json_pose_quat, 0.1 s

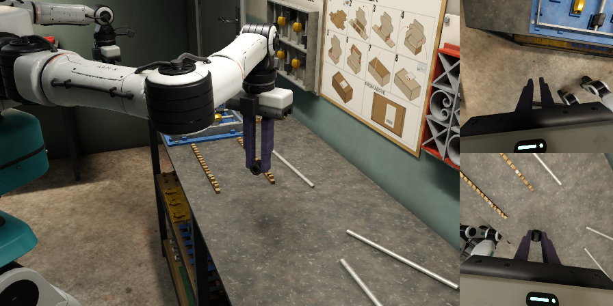R 351 -504 119, 0 0 -100, -2 -100 0, 25. L 625 216 81, 0 0 -100, -42 -91 0, 17. Base. Camera -388 -918 552, 75 49 -43, 54 -84 -2
{"right": {"position": [0.351, -0.504, 0.119], "rotation": [0.000, -1.000, 0.012, 0.000], "gripper": 0.025}, "left": {"position": [0.625, 0.216, 0.081], "rotation": [0.001, -0.977, 0.214, 0.003], "gripper": 0.017}, "base": [0.000, 0.000, 0.000]}

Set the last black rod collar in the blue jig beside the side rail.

{"right": {"gripper": 0.000}, "left": {"position": [0.625, 0.217, 0.081]}, "base": [0.003, 0.000, 0.000]}
